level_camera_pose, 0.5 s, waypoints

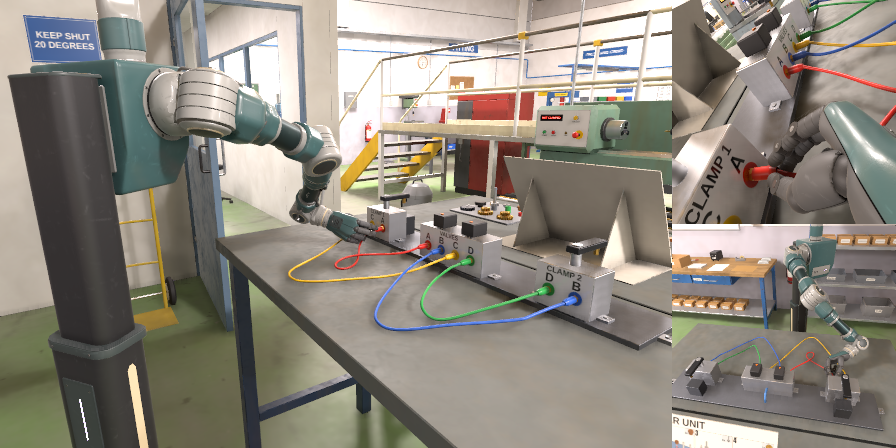R 104 363 1281, 83 40 39, 42 3 -91, 3, tips 15 37 124, 23 55 124, 6 55 124, -10 41 63, -21 40 56. Base. Camera 415, -1 26 97, 100 2 0
R526591570583540539542503409003t500500500i500500500m500500500r500500500l500500500 B500500500

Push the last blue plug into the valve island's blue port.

R526591570583540539542502409027t500486500i501516501m500516501r500500502l500500502
